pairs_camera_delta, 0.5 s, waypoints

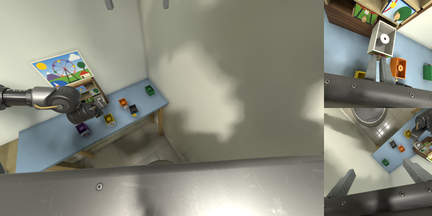R -52 -229 230, 0 55 84, -100 5 -3, 110. L -362 -8 651, -14 -15 98, 80 -60 2, 8. Base. Camera 637, 0 -55 -84

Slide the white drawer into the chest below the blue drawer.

R: position x=+1 y=+0 z=+0 | L: position x=-4 y=-7 z=+0 rotation rx=-0.8 ry=-0.2 rz=+0.2 grip=-3
